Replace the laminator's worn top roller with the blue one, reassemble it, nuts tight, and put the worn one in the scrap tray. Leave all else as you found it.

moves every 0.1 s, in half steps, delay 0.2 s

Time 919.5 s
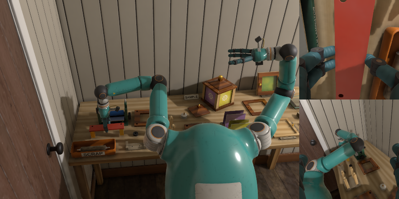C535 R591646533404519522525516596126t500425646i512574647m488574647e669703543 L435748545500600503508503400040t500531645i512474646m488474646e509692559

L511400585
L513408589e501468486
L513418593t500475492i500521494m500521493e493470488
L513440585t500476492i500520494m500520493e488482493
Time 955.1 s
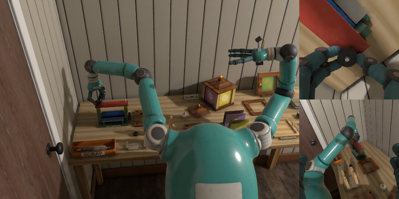C535 R591646534404519522525516596126t500425646i512574647m488574647e669703543 L419735581500600500426500433018t500517645i512479646m488483646e488678552

L500498498500546502500m500523490
L502498498500546502500t500471483m500522490
L502500498498542500500m500521490
L502500496498528500500
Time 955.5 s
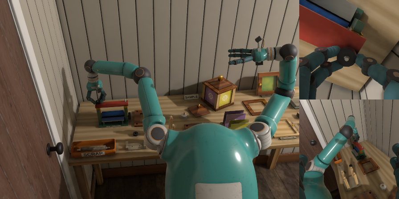C535 R591646534404519522525516596126t500425646i512574647m488574647e669703543 L419735581500600501410500456017t500516644i512479646m488485645e487677551

Lt500471484m500518492
L502498492500504500500i500530487m500515493
hold
Lt500478489i500523491m500511495
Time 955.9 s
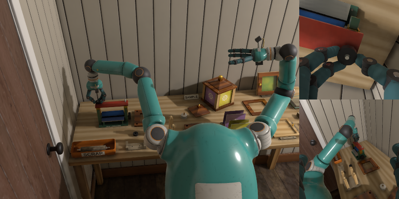C535 R591646534404519522525516596126t500425646i512574647m488574647e669703543 L419735582500600501404500471015t500516644i512479646m488488645e487676550

Lt500492497i500508498m500504498
L503496490t500501500i500499500m500499500
Lt500502500i500498500m500498500
L502492492498498500500t500502500i500497500m500497500
L502478492498486500500t500503500i500496500m500496500
L505464490500470500500t500513500i500489500m500483500e502486492
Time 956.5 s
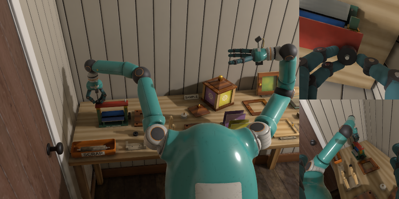C535 R591646534404519522525516596126t500425646i512574647m488574647e669703543 L419735582500600500404500471021t500519645i512476646m488486645e487676550

L515460485500456500500t500523500i500482500m500472499e518484493
L531468478500444500500t500523501i500481500m500472500e540486498
L558482463500430500500i500488500m500484501e574494506
L579490446500416500500e601514516
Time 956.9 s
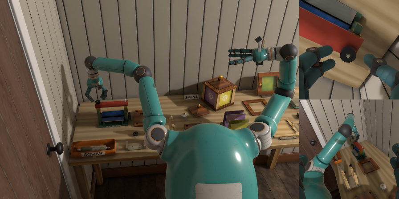C535 R591646533404519522525516596126t500425646i512574647m488574647e669703543 L422728578500600500417500444062t500540645i512460647m488461646e491673549

L592494437500408500500
L596498435500406498500
L598500435500406498500
L596502437498406498500e595528491
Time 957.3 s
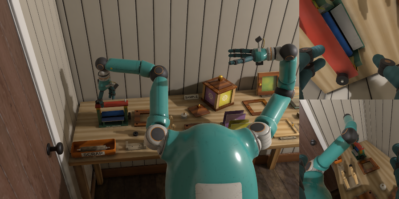C535 R591646533404519522525516596126t500425646i512574647m488574647e669703543 L441726566499600501470501405074t500546646i512455647m488455647e514676551

L583506444498416496500
L569514454498428498500
L552530465498436498500e550532493
L542548472498440498500e540536496
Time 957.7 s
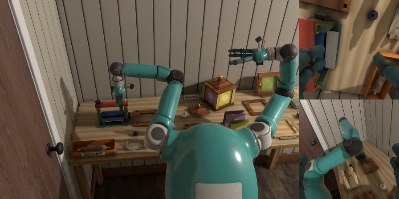C535 R591646533404519522525516596126t500425646i512574647m488574647e669703543 L459727553499600501532501405074t500546646i512455647m488455647e532684549

L539568474498432498500e538558504
L539584474500420498500e540580508
L537582476500422498500e538578504
L533570478500434500500
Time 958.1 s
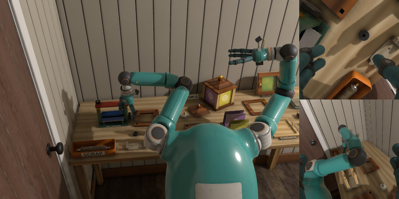C535 R591646533404519522525516596126t500425646i512574647m488574647e669703543 L468742547500600500575500434074t500546646i512455647m488455647e542696549

L523552483500452500500
L515534489500468498500
L508516494500484498500
hold
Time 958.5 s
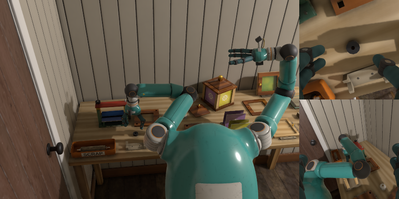C535 R591646533404519522525516596126t500425646i512574647m488574647e669703543 L474753544500600500595500468074t500546646i512455647m488455647e547707549

L500500500
hold
L500502500t500496500i500504500m500504500
L502518498t500488500i500512500m500512500
L506534496i500512500
L506544496t500488500i500512500m500512500
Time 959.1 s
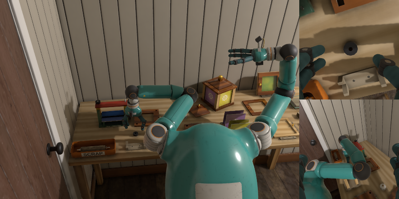C535 R591646533404519522525516596126t500425646i512574647m488574647e669703543 L474754543500600500595500469073t500545646i512456647m488455647e547708549

L504544498t500488500i500512500m500512500
L500536500t500488500i500512500m500513500
L500522500t500487500i500512500m500513500
L500510500t500497499i500502499m500502499
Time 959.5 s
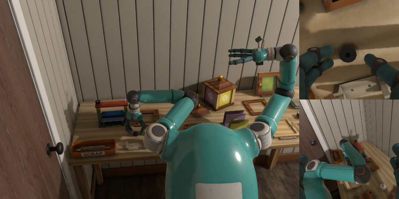C535 R591646533404519522525516596126t500425646i512574647m488574647e669703543 L475764543500600500595500469039t500528646i512472647m488472647e549716549

Lt500490497i500508498m500507498
Lt500498500i500503500m500503500
Lt500491498i500507499m500508499
Lt500485494i500512496m500513496
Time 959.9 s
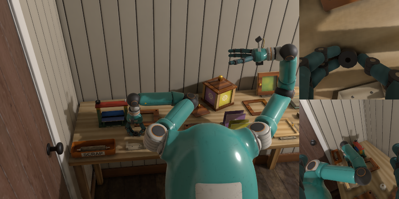C535 R591646533404519522525516596126t500425646i512574647m488574647e669703543 L475766543500600500595500469024t500520645i512479646m488479646e549717549

Lt500479491i500515494m500516494
L500498500500496500500i500515494
L500486500500482500500t500480491i500516494m500517493
L500468502500464500500
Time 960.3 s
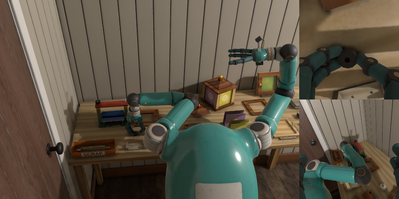C535 R591646533404519522525516596126t500425646i512574647m488574647e669703543 L475766543500600500595500470019t500517645i512482646m488482646e549717549

L497450510500442500500
L493438520500422500500m500516494e488460503
Re500500500 L486430529500408498500e486440503
L484426539500400498500e484434501
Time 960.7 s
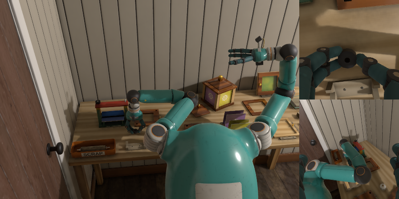C535 R591646533404519522525516596126t500425646i512574647m488574647e669703543 L475759544500600500600500495018t500517645i512482646m488482646e548714549

L484424543500398500500e478442501
L484426543500396500500e476458505
L484426543500396498500e476454503
L483430545500398498500e467466508
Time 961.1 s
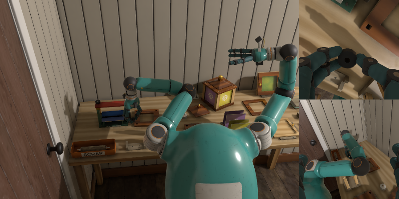C535 R591646533404519522525516596126t500425646i512574647m488574647e669703543 L471741553500600500572500569018t500517645i512482646m488482646e543699550

L481440551502398500500e461486516
L477454559500396500500e457506524
L474472569500396498500e448512527
L472488575502398498500e453512523
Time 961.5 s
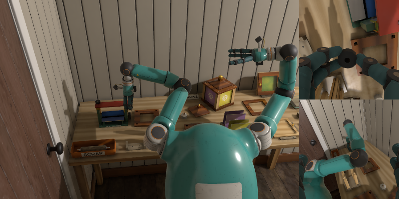C535 R591646533404519522525516596126t500425646i512574647m488574647e669703543 L467727563500600500504500600018t500517645i512482646m488482646e535695553

L472496571502408500500e461484510
L477498561500420500500e472460496
L483498547502440500500e478458493
L488500531502462500500e486476495
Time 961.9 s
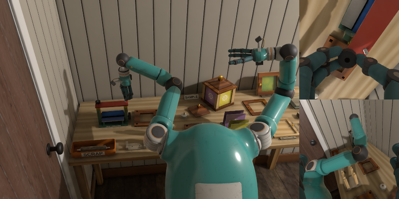C535 R591646534404519522525516596126t500425646i512574647m488574647e669703543 L461725578500600499437501578018t500517645i512482646m488482646e526692555

L493500516502480500500e494496500
hold
hold
hold
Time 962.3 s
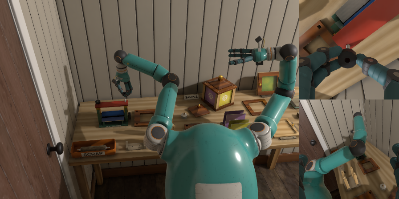C535 R591646533404519522525516596126t500425646i512574647m488574647e669703543 L459724584500600500420500560018t500517645i512482646m488482646e523689555

hold
L500518498
L500536496
L500538496
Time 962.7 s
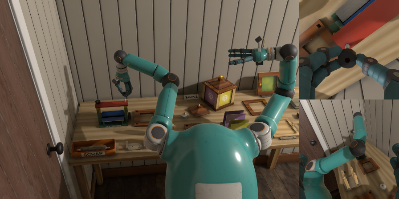C535 R591646533404519522525516596126t500425646i512574647m488574647e669703543 L459725584500600500420500560018t500517645i512482646m488482646e524690555

L500526498
L500514500
hold
hold
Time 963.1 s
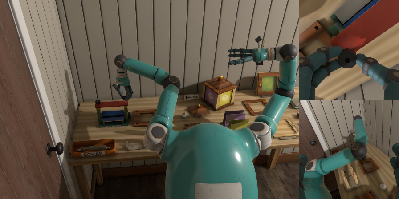C535 R591646534404519522525516596126t500425646i512574647m488574647e669703543 L459731584500600500420500560018t500517645i512482646m488482646e525693556

hold
L502504502
L502502504
L500502504
L496502502
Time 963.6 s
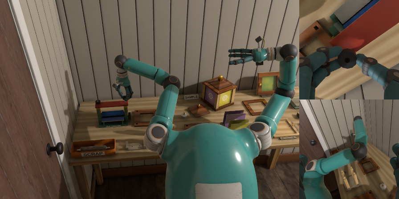C535 R591646533404519522525516596126t500425646i512574647m488574647e669703543 L459731584500600500420500560018t500517645i512482646m488482646e525694556

L496500498
L498500496
L498500496
L500500496
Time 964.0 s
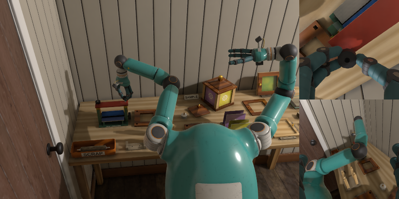C535 R591646533404519522525516596126t500425646i512574647m488574647e669703543 L459732584500600500420500560018t500517645i512482646m488482646e525694556

L502500496
L504498496
hold
L504500498
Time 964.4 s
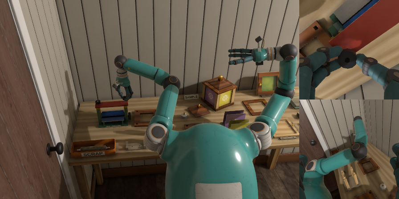C535 R591646534404519522525516596126t500425646i512574647m488574647e669703543 L459732584500600500420500560018t500517645i512482646m488482646e525694556

L504500500
L504500502
L500500502
hold
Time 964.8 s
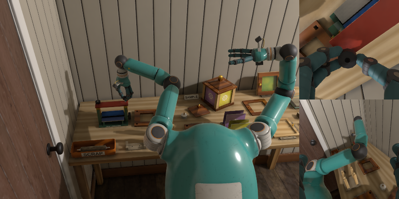C535 R591646533404519522525516596126t500425646i512574647m488574647e669703543 L460732584500600500420500560018t500517645i512482646m488482646e525694556

L498500500
L498502498
hold
hold
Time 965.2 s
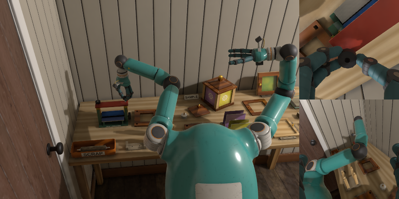C535 R591646533404519522525516596126t500425646i512574647m488574647e669703543 L459732584500600500420500560018t500517645i512482646m488482646e525694556

hold
L500508498
L500516498500502500500e506502498
L500514500500514500500
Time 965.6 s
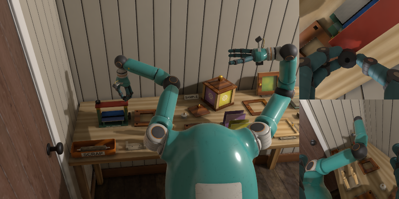C535 R591646533404519522525516596126t500425646i512574647m488574647e669703543 L459732584500600500420500560018t500517645i512482646m488482646e525694556

L500508500500532502500
L502504500500564502500
L502502500498596500500e502484494
L500502498498612500500
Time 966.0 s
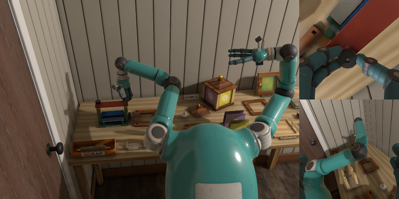C535 R591646534404519522525516596126t500425646i512574647m488574647e669703543 L459735584500600500438500579018t500518645i512482646m488482646e526694556

L500502498500614500500e505472488
L502500498500614502500
L502500498500614502500
L500502498500614500500e501476490
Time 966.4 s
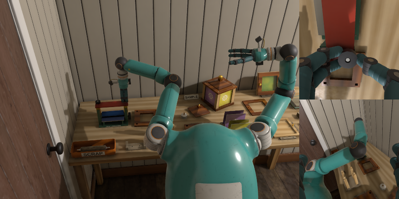C535 R591646534404519522525516596126t500425646i512574647m488574647e669703543 L460735584500600500507500600018t500518645i512483646m488482646e526690555

L500502496500614500500
L500502496500616500500e499472488
L500502496500616500500
L500502496500614500500e499468484
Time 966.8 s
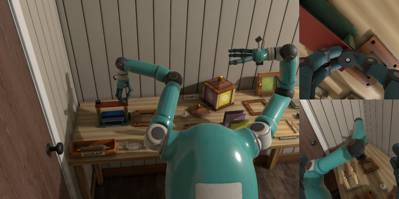C535 R591646534404519522525516596126t500425646i512574647m488574647e669703543 L460735584500600500586500551018t500518645i512483646m488482646e527684552

L498502496500614502500
L498502496500614502500
L498502496500614500500e496490496
L498502498500614500500e500504502
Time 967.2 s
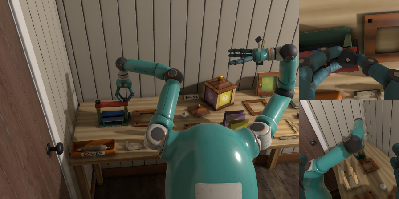C535 R591646533404519522525516596126t500425646i512574647m488574647e669703543 L460735584500600500598500479018t500518645i512482646m488482646e527679549

L498502498500614500500
L498502498498614502500e500502502
L498502498498614502500
L498502498500614500500e500508504
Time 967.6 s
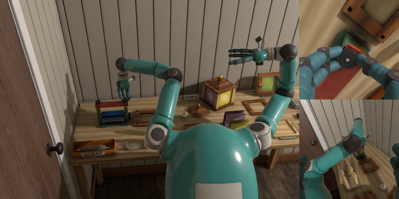C535 R591646533404519522525516596126t500425646i512574647m488574647e669703543 L460735583500600500539500408018t500518645i512482646m488482646e526678549

L498502498500614500500
L498502500500614502500e500508504
L498502500500616500500
L498502500498616502500e498504504
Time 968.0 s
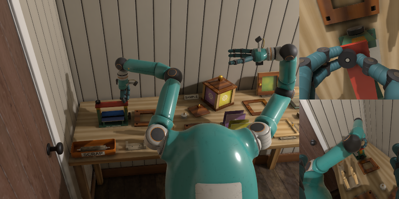C535 R591646534404519521525516596126t500425646i512574647m488574647e669703543 L460735583500600500467500406018t500518645i512482646m488482646e526678549

L498502500498614502500
L500502500500614502500
L500502500500606500500
L500502500500568500500
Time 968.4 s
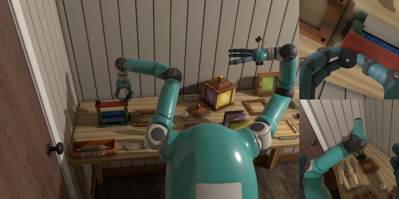C535 R591646534404519522525516596126t500425646i512574647m488574647e669703543 L459735583500600500404500473018t500518645i512482646m488482646e525677548

hold
hold
hold
L500500498t500490496i500507498m500508497
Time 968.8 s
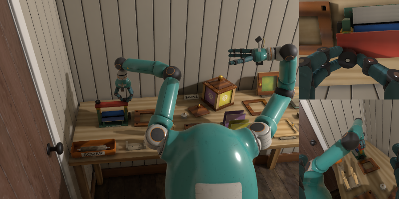C535 R591646534404519522525516596126t500425646i512574647m488574647e669703543 L459735584500600500400500503018t500518645i512483646m488482646e525675547

L500498498500492500500t500501500i500501500m500501500
L500498498500478500500t500501500i500499500m500499500
L498498498500460500500t500502500i500497500m500497500e502506502
L498498498500428500500t500503500i500496500m500496500
L500498498500400500500i500496500
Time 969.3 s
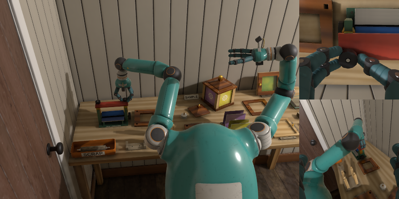C535 R591646533404519521525516596126t500425646i512574647m488574647e669703543 L459735583500600500401500488023t500520645i512481646m488480646e525676548

L502500500500388500500i500497500m500498500e509530515
L502500500500384500500i500499500
L502500500500384498500t500501500e503526512
L502502500500384498500t500502500i500499500
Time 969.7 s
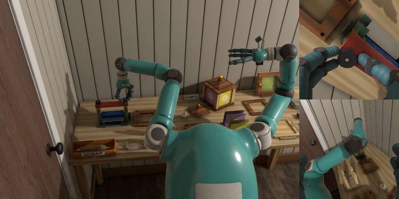C535 R591646533404519522525516596126t500425646i512574647m488574647e669703543 L459734583500600500439500420029t500523645i512477646m488476647e527682551

L502500500500384498500t500502500
L502500500500384500500e501524510
L502500500500384500500t500501500
L502500500500384500500
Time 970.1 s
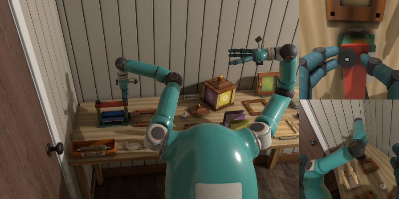C535 R591646534404519522525516596126t500425646i512574647m488574647e669703543 L460734583500600500522500402032t500525645i512476646m488476647e527688553

L502500502502384498500e500522508
L500500502502384498500
L500500502500384498500e498498500
L500500502500384498500e500494498
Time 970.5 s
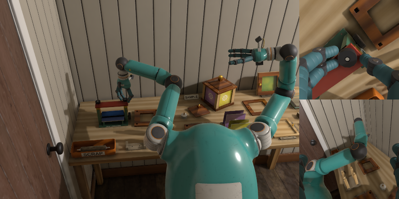C535 R591646533404519522525516596126t500425646i512574647m488574647e669703543 L460734583500600500588500453032t500525645i512476646m488476647e527693555

L500498502500384500500e500500500
L500502502500384500500e500500500
L500502502500384498500e500500500
L500500500500384498500e496500502
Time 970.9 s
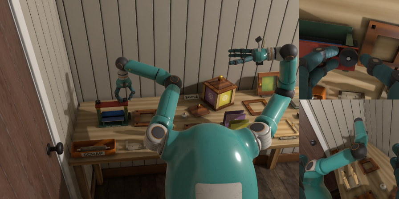C535 R591646533404519522525516596126t500425646i512574647m488574647e669703543 L460734584500600500596500527032t500525645i512476646m488476647e527693555

L498500500500382500500e498498500
L498500502500382500500e500502500
L498498502500384500500e498498500
L498500500500384498500e496494500
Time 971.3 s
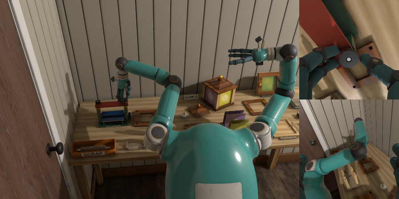C535 R591646533404519521525516596126t500425646i512574647m488574647e669703543 L460735584500600500541500591032t500525645i512476646m488476647e527692555

L498500500502384498500
L498500500500392500500e496512506
L500500500500432500500
L500500500500476500500
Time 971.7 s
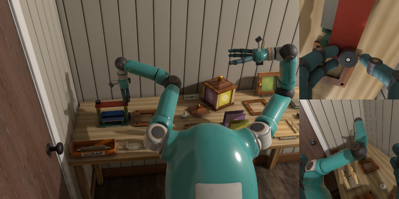C535 R591646533404519522525516596126t500425646i512574647m488574647e669703543 L460734584500600500458500591032t500525645i512476646m488476647e526693556

L500500498500496500500
hold
Lt500496500i500503500m500504500
L500500500500502500500i500504500m500505500
